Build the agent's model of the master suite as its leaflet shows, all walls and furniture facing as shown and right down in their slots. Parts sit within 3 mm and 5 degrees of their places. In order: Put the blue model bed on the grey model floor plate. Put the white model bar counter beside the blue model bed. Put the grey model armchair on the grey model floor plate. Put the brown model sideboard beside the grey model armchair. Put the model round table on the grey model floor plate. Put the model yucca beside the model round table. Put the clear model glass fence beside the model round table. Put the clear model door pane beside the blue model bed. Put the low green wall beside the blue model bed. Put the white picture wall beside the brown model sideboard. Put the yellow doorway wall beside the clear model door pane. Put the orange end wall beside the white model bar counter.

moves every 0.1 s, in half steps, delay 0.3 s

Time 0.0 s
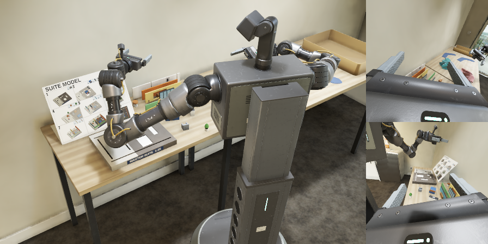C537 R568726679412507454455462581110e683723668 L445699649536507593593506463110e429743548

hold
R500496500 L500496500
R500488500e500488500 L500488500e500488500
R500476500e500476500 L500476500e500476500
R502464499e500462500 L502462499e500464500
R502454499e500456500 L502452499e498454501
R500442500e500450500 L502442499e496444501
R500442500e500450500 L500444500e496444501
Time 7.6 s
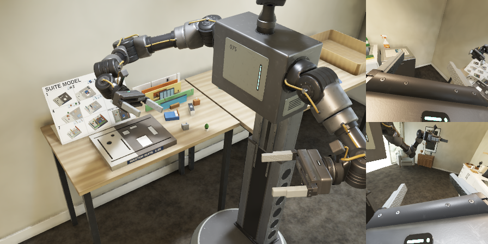C537 R470681500577507437444462427110e436677612 L547653400400507497497506600110e644697424

B500500522
R498500502 B500500517
L496498502 B500500512
R498500502 B500500507
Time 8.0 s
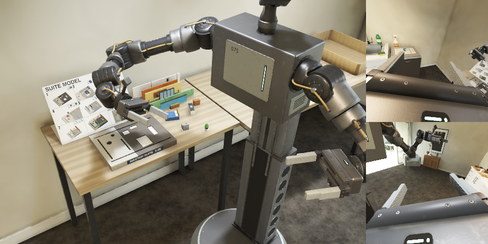C537 R476681490583507445451462422110e431677597 L562653397401507487488506599110e657697431

B501500500
B502500491
B504500481
B507500470
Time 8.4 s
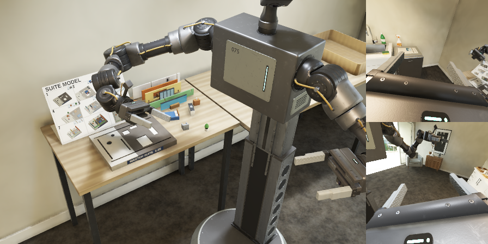C537 R478681487585507447453462420110e430677592 L567653397402507484485506599110e662697434

R496500502 L494500500 B510500461
R494500503 B512500453
B513499445
B515499438
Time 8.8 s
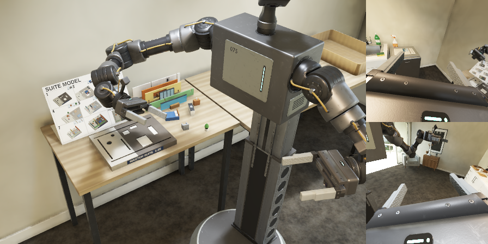C537 R473680492581507442448462423110e430677598 L555653397401507490491506599110e654697429

L498500502 B517499433
R499500502 B519499427
L496500501 B520499422
B520499419
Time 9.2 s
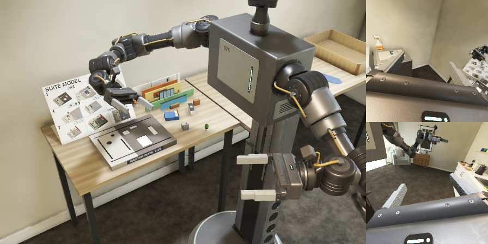C537 R458680507570507429436462433110e434677617 L524653399400507507507506600110e629697415

R499500503 B520498418
B521498417
B521498418
B520498419
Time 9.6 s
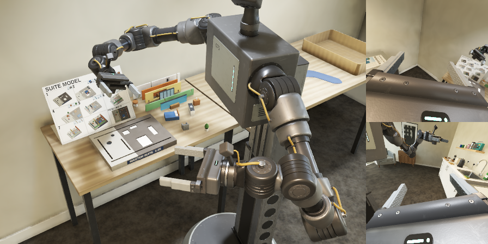C537 R443681531552507415423462449110e444677643 L481653411405507530530506595110e589697402

B519498421
B519499427
B518499433
B516499437
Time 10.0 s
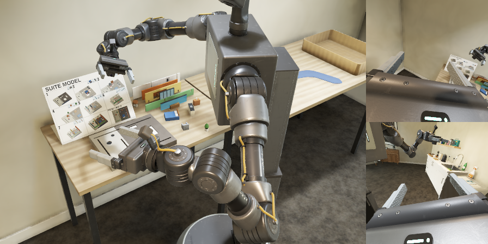C537 R434681560530507405413462470110e462677668 L442653433415507552552506585110e544697399

B514499442
B512499451
B510499460
R501500498 L504500498 B508499470
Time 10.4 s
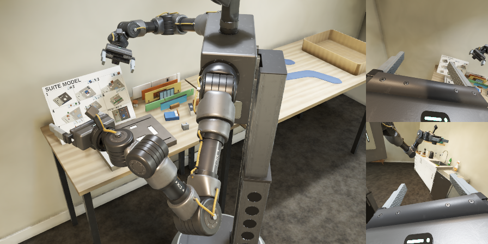C537 R431681584511507401408462487110e481677684 L414653458427507568568506573110e506697405

B505499479
R500500496 L503500495 B503500489
R503498495
hold
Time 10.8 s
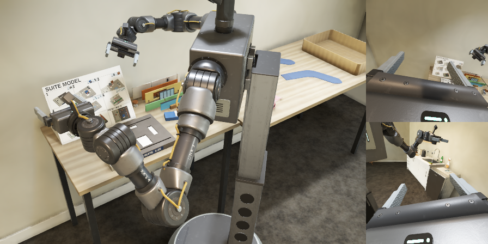C537 R432681597500507400408462498110e494677693 L401653475435507575576506565110e484697412

hold
hold
hold
E493500
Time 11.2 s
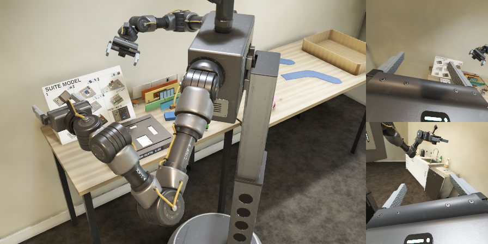C537 R432680598499507400408462499110e496677694 L400653476435507576576506564110e481697414

E473500
E443499
E410498
E381497
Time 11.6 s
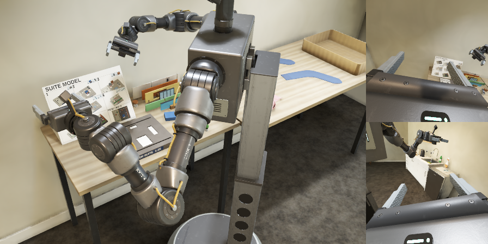C537 R432681598498507400408462499110e496677694 L400653476435507576576506564110e481697414

E359497
E349497
E349498
E360498
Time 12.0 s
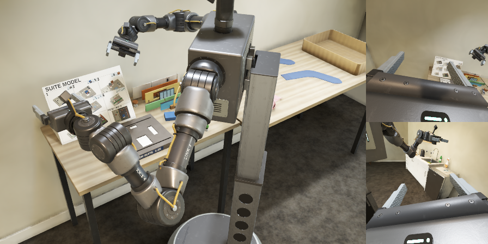C537 R432680598498507400408462499110e496677694 L400653476435507576576506564110e481697414

E380498
E411498
E446499
hold
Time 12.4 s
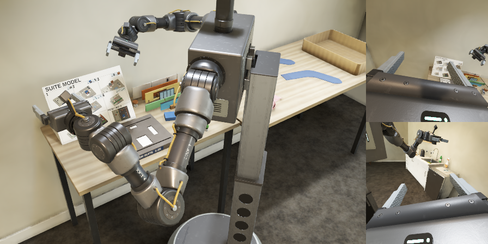C537 R432680598498507400408462499110e496677694 L400653476435507576576506564110e481697414

hold
hold
hold
hold
